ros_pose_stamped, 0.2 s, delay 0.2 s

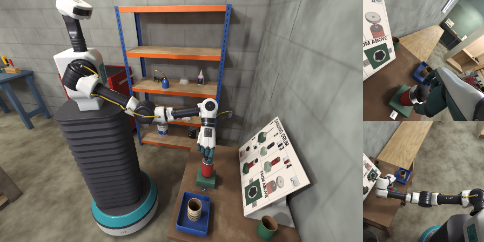R 566 -449 170, 0 0 -100, -30 -95 0, 35, tips 15 12 124, 16 80 125, 7 44 65, -10 42 58, -22 41 52. Base. Camera 355 -982 717, 13 83 -54, 99 -16 -1
pose: {position: {x: 0.5658, y: -0.4492, z: 0.1697}, orientation: {x: 0.988, y: -0.154, z: 0.000, w: 0.000}}
gripper: {position: 0.0351}
thumb: {thumb_x: 0.0154, thumb_y: 0.0119, thumb_z: 0.1243}
index: {index_x: 0.0155, index_y: 0.0795, index_z: 0.1254}
middle: {middle_x: 0.0066, middle_y: 0.0443, middle_z: 0.0651}
ring: {ring_x: -0.0099, ring_y: 0.0417, ring_z: 0.0579}
little: {little_x: -0.0218, little_y: 0.0414, little_z: 0.0524}
base: {forward: 0.0000, left: 0.0000, turn_left: 0.000}

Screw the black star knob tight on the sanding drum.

pose: {position: {x: 0.5651, y: -0.4493, z: 0.1693}, orientation: {x: 0.979, y: 0.205, z: -0.001, w: -0.002}}
gripper: {position: 0.0368}
thumb: {thumb_x: 0.0151, thumb_y: 0.0110, thumb_z: 0.1243}
index: {index_x: 0.0155, index_y: 0.0825, index_z: 0.1253}
middle: {middle_x: 0.0066, middle_y: 0.0441, middle_z: 0.0728}
ring: {ring_x: -0.0100, ring_y: 0.0404, ring_z: 0.0636}
little: {little_x: -0.0215, little_y: 0.0401, little_z: 0.0579}
